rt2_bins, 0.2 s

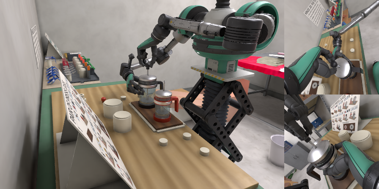R 391 -54 121, -60 73 -34, 77 64 -1, 79, tips 15 0 125, 23 96 127, 6 91 126, -10 43 56, -22 41 51. L 386 -51 248, 1 0 -100, -51 86 0, 23, tips 15 -27 124, 24 -65 125, 6 -65 125, -10 -40 66, -21 -39 59. Base. Camera 799 831 466, -38 -85 -36, -92 40 1

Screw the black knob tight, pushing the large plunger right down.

0 128 128 128 128 128 128 85 128 128 128 128 128 128 128 128 128 128 128 128 128 128 128 127 127 128 128 128 80 237 129 114 124 127 134 126 128 133 126 128 128 126 128 128 126 128 128 128
